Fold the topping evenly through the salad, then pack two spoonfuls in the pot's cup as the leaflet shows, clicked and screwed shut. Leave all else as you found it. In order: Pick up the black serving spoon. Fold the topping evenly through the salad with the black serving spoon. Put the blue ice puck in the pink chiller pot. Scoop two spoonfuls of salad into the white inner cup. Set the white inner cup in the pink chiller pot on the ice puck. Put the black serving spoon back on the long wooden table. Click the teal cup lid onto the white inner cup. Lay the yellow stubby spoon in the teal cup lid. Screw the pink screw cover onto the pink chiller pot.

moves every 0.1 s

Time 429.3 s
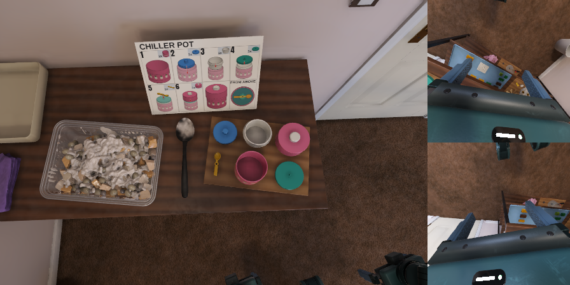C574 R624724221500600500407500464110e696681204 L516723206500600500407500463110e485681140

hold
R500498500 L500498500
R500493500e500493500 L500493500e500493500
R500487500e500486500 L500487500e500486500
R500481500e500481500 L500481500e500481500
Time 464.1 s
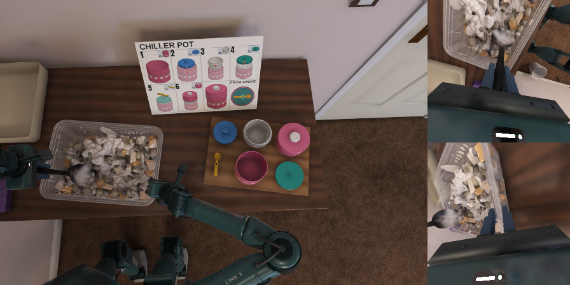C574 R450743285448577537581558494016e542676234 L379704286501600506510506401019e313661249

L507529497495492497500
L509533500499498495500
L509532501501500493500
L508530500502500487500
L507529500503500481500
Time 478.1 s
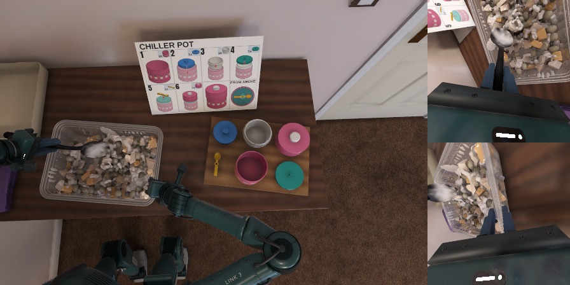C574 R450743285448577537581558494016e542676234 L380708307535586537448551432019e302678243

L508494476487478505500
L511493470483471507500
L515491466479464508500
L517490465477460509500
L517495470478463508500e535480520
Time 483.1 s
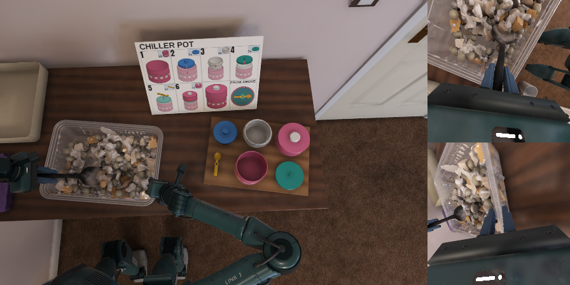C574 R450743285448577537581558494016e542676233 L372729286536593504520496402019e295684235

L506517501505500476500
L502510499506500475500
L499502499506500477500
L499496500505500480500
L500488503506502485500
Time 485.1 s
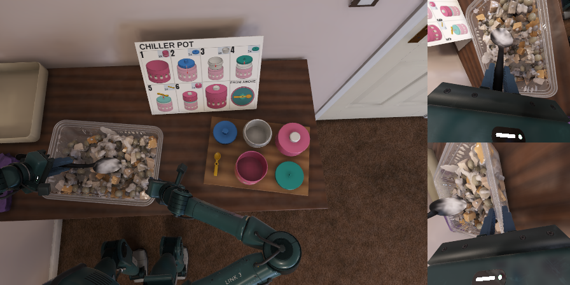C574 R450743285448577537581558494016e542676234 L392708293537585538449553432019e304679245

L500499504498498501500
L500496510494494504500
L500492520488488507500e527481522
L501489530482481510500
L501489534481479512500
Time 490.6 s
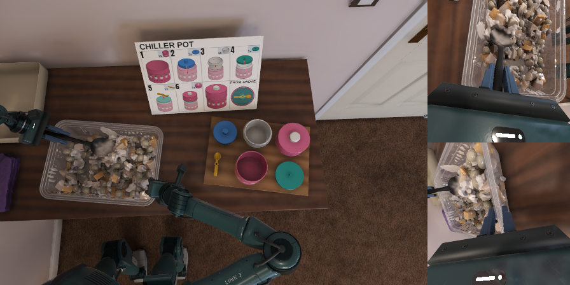C574 R450743285448577537581558494016e542676233 L374734320565576489484499401019e318697254

L499492499500502481500
L501481498505502490500
L506471495516505503500
L513464490525507514500e481486489
L518465484530508520500e481482489
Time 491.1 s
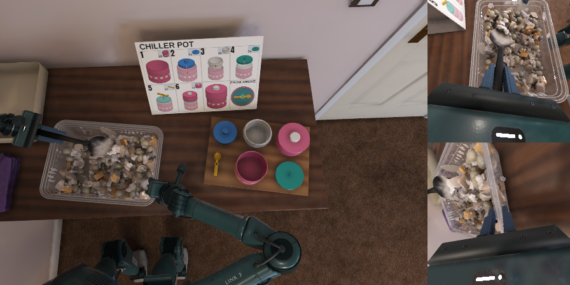C574 R450743285448577537581558494016e542676234 L376722317568573498475520405019e312697250

L520468479532509522500
L521473475531509521500
L521478475527508519500
L517485480520506514500
L511492486512504509500
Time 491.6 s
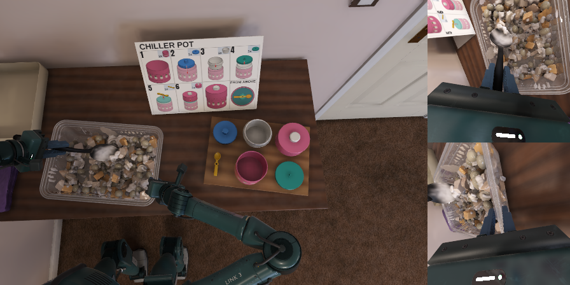C574 R450743285448577537581558494016e542676234 L387708305540585534450552431019e306687247

L505497493505502504500
hold
hold
hold
hold
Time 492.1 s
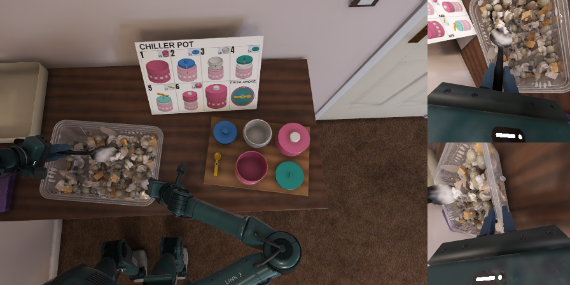C574 R450743285448577537581558494016e542676234 L389708303538585537447553434019e307686247

hold
L500500500501500500500
hold
hold
hold
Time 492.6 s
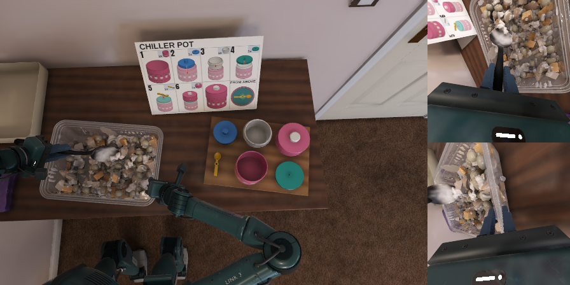C574 R450743285448577537581558494016e542676234 L389708303538584538447553434019e307686247

hold
hold
hold
hold
hold
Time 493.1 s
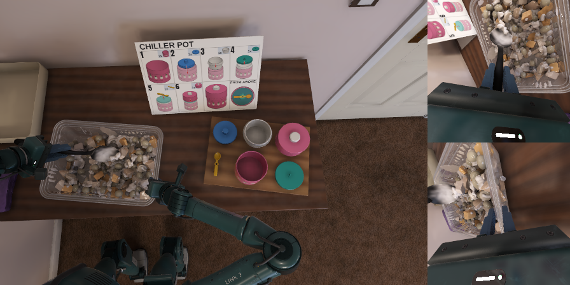C574 R450743285448577537581558494016e542676234 L389708303538585538447553434019e307686247

hold
hold
hold
hold
hold
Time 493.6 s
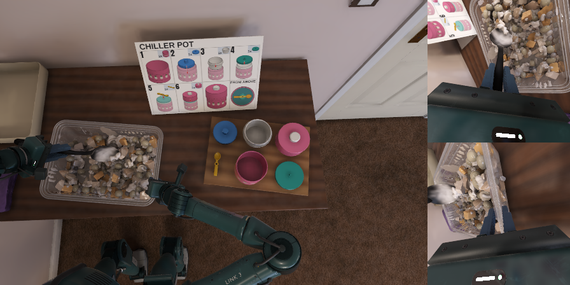C574 R450743285448577537581558494016e542676234 L389708303538585538447553434019e307686247

hold
hold
hold
hold
hold
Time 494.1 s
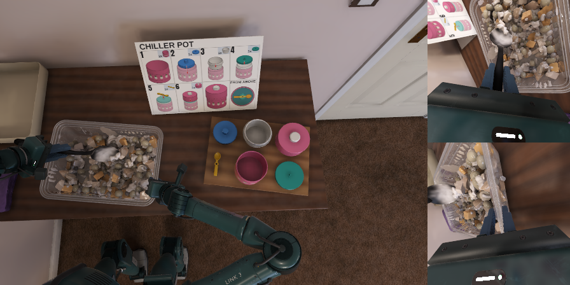C574 R450743285448577537581558494016e542676234 L389708303538585538447553434019e307686247

hold
hold
hold
hold
hold
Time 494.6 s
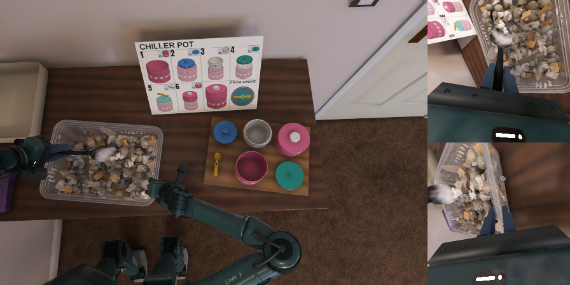C574 R450743285448577537581558494016e542676234 L389708303538585538447553434019e307686247

hold
hold
hold
hold
hold
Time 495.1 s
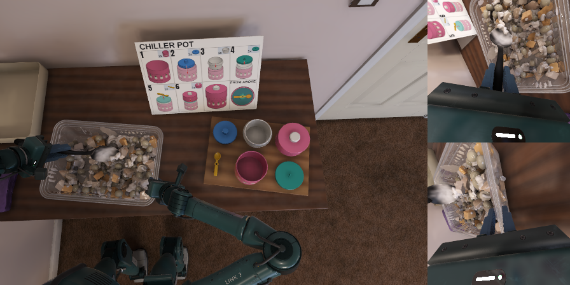C574 R450743285448577537581558494016e542676234 L389708303538585538447553434019e307686247

hold
hold
hold
hold
hold
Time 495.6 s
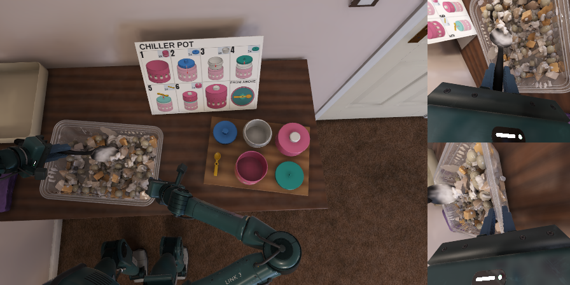C574 R450743285448577537581558494016e542676234 L389708303538585538447553434019e307686247

hold
hold
hold
hold
hold
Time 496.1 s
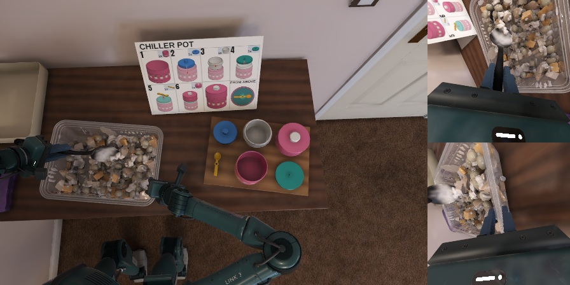C574 R450743285448577537581558494016e542676234 L389708303538585538447553434019e307686247

hold
hold
hold
L500497498495494503500
L500494496490488506500
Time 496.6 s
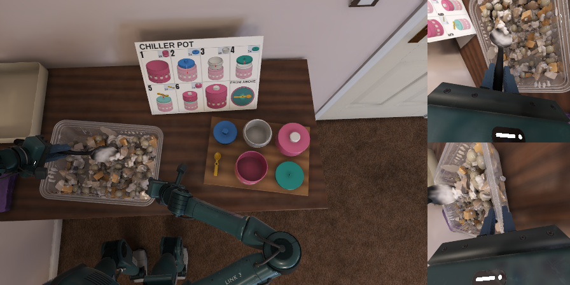C574 R450743285448577537581558494016e542676234 L389707303535586536448550431019e308685248

L501491496484481509500
L501489497480475511500
L503490499477471513500e542470525
L504494502476471513500e542463519
L505507503481478508500e530473511
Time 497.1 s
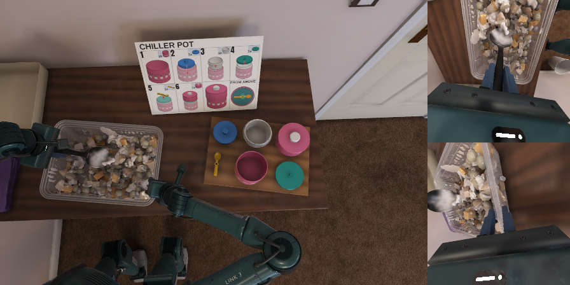C574 R450743285448577537581558494016e542676234 L390703302504600508482508402019e327670260

L507520502489486502500
L508529501495493498500
L509532500498498495500
L508532499499500491500
L505531499499500486500
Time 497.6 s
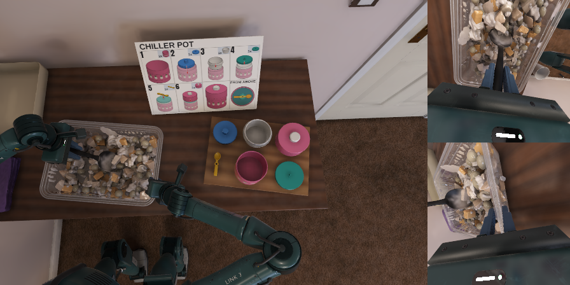C574 R450743285448577537581558494016e542676234 L394717303509600497496497400019e329675262

L503531499498501479500
L503533498497501473500e471544483
L501528500498500470500
L501526499499500469500
L502521499499501469500
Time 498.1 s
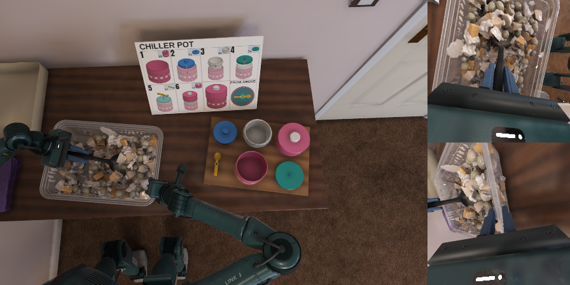C574 R450743285448577537581558494016e542676233 L394732303553584494494496400019e314696252

L498512499499501471500
L492500500499500477500
L486492501499499483500
L480485502499500490500
L474483502499500495500
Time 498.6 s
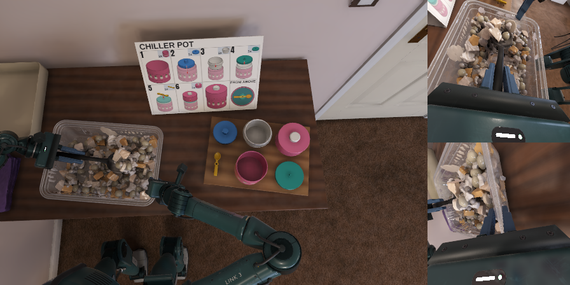C574 R450743285448577537581558494016e542676234 L388732303580559492492497400019e307706242

L467486504500498498500
L460492506500496499500
L455496507500495500500
L452498508500494500500
L450500508500494500500
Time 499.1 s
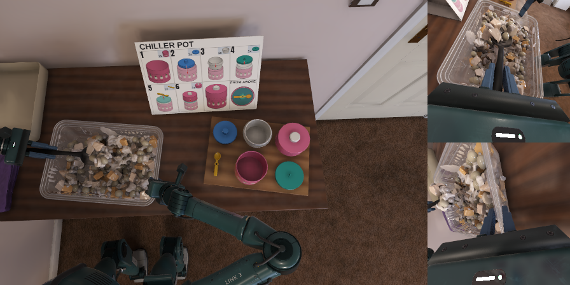C574 R450743285448577537581558494016e542676234 L366728306581558498500497400019e300703236

L451500508500495500500
L452498509502496502500
L457494511506498505500
L476484511515505514500
L498474511525513522500
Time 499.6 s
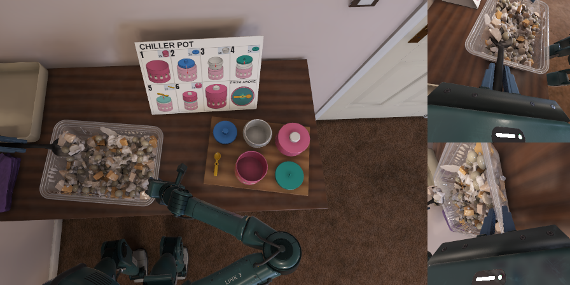C574 R450743285448577537581558494016e542676233 L343725312575566507502509400019e297698233

L513470508530518526500
L519470503530518527500
L522472497529518527500e496480499
L524474491524515526500
L523478485505499523500
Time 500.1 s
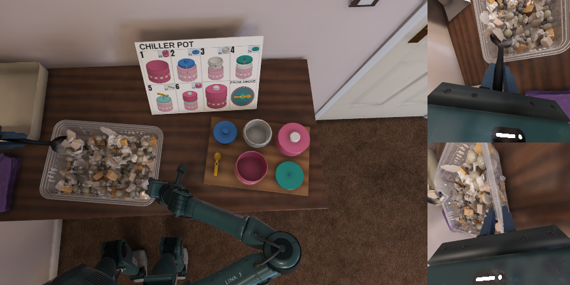C574 R450743285448577537581558494016e542676234 L353709312539587531456547423019e296687234

Re500500500 L519481483485480520500e524470532
L515485486475470517500e536465540
L513490490474469515500e539465536
L513504493479476510500e530472523
L513519496487485504500e518483512
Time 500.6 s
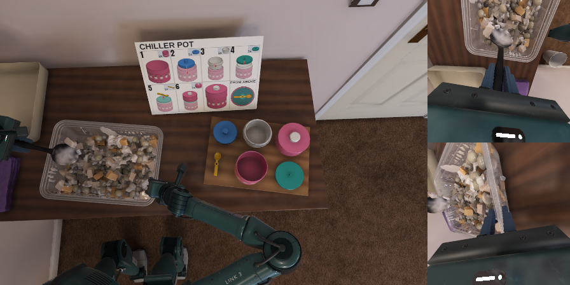C574 R450743285448577537581558494016e542676234 L363704305502600503488503401019e312670251

L510529499494492498500e506499505
L509530500498497495500e499509501
L509531499499500492500e494517498
L509530499499500489500e492519496
L510528499499500484500
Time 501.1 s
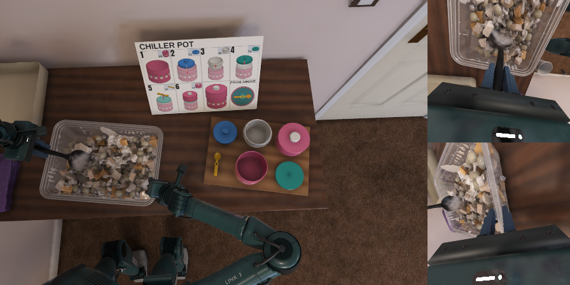C574 R450743285448577537581558494016e542676234 L368720305512599496495496400019e311675251

L508524499499500480500
L509523498498501477500e485531486
L509524498498501476500e488533487
L507521499498500476500
L503515499499500475500
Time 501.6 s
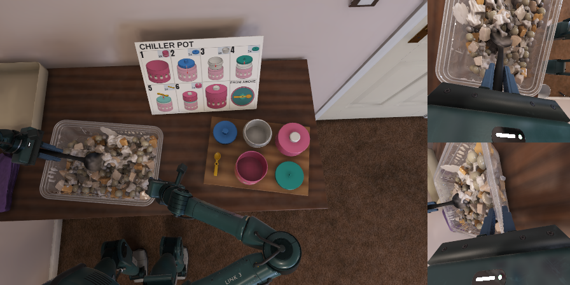C574 R450743285448577537581558494016e542676234 L371732304550587494494496400019e304690244

L502506499499501475500
L500499500499501478500
L499491501501501483500
L500484502504502489500
L507475504513505501500
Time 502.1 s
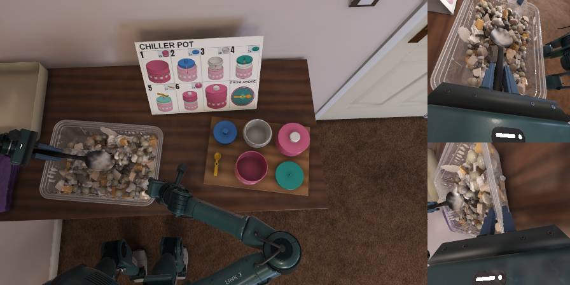C574 R450743285448577537581558494016e542676234 L371730305577564493491500400019e301698239

L515467506524509514500
L522464503530512522500
L525467499532512525500
L526472495531511523500
L526477492527510520500
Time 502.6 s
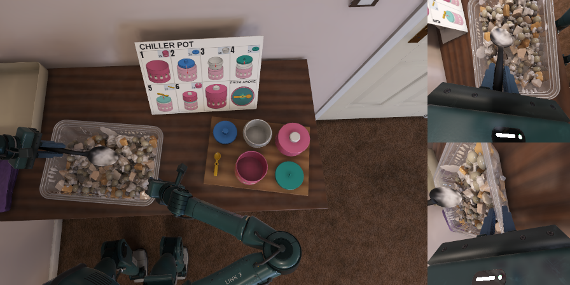C574 R450743285448577537581558494016e542676234 L383713305549585521463542417019e303685244

L520484492520508516500
L514490494514505510500
L506496497507502505500e502492502
hold
L500499500
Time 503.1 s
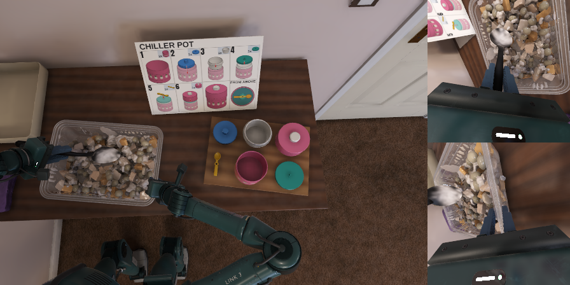C574 R450743285448577537581558494016e542676234 L390708302536586537448552432019e306679247

hold
L499500499
L496499495497495501500
L492497491493488503500
L487494487488480505500
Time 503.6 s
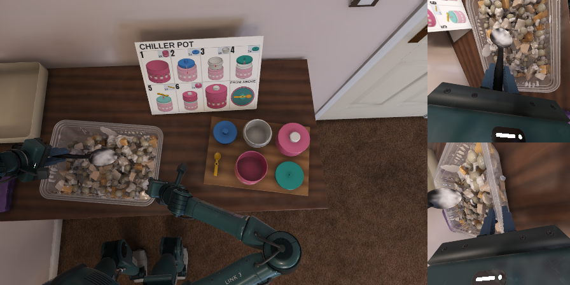C574 R450743285448577537581558494016e542676234 L387707299530589534456544422019e306677247

L484491484483473506500
L481490483479467508500
L479490483476463509500
L481493487478464508500
L485501492481470506500e510484504
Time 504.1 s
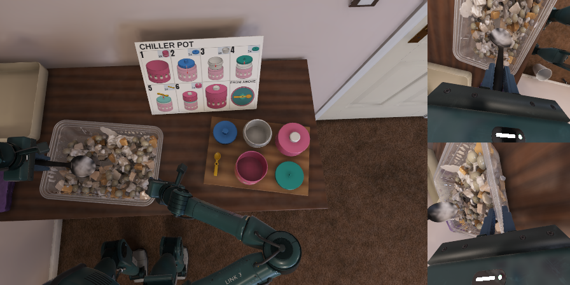C574 R450743285448577537581558494016e542676234 L378703291503600505511505401019e313668251

L493515496488480502500e503491500
L502526500495490498500e500505501
L507532501499496496500
L509533502501499494500
L508531501502500489500
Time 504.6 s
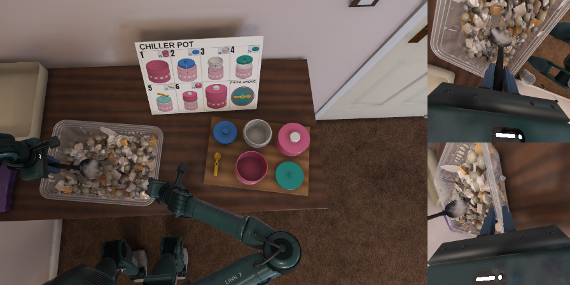C574 R450743285448577537581558494016e542676234 L379716292508600499526497403019e312671252

L508528500502501484500
L507524501504501481500
L509524500504501479500
L509525501505501477500
L509522501506501476500
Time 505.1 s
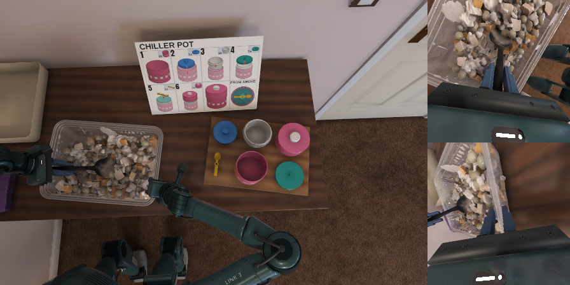C574 R450743285448577537581558494016e542676234 L383730292545589507523496403019e301685242

L506516500507501475500
L503509499508502475500
L502498499507502477500
L498492501506501481500
L487488504504501485500
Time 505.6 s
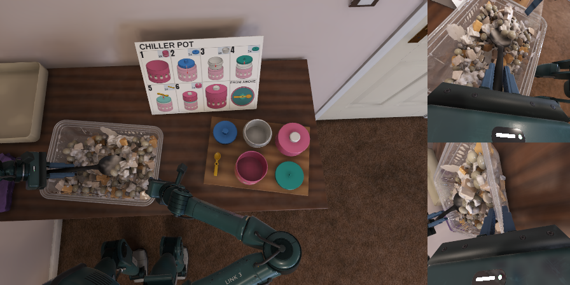C574 R450743285448577537581558494016e542676234 L382732292576564514519499402019e293696228

L475489507502502489500
L461492511501503494500
L451496514501504498500
L447497516500505500500
L448496516501506502500
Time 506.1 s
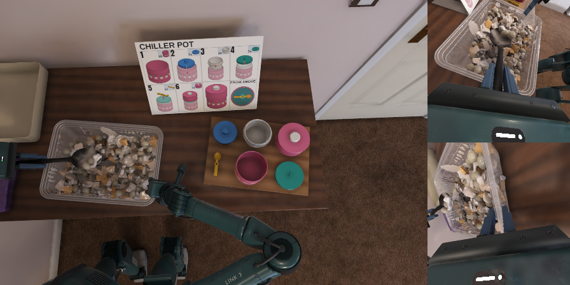C574 R450743285448577537581558494016e542676234 L358729300581558510512499401019e290697222

L457489517507509508500
L470482517515512515500
L491475514523515522500
L509471509528518526500
L520470503530519528500
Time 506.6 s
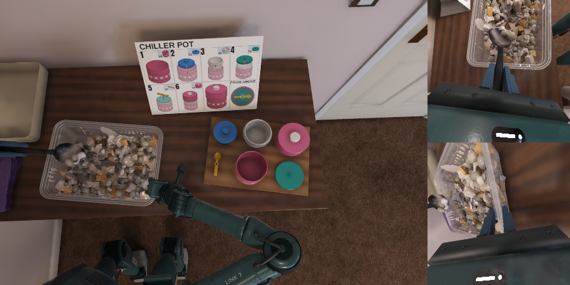C574 R450743285448577537581558494016e542676234 L351717306558579517479535409019e292690228

L523471499529517527500
L526473499519510526500
L529476502506501525500e522475535
L529482511489488522500e542467552
L526485520477476518500e561461559
